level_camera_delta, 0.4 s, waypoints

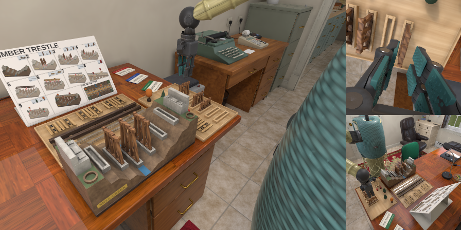R 74 370 873, 0 100 -1, -70 1 71, 24. Base. Camera 525, 3 58 81, 100 -4 0

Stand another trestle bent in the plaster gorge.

R502563505501497500500 B500500500
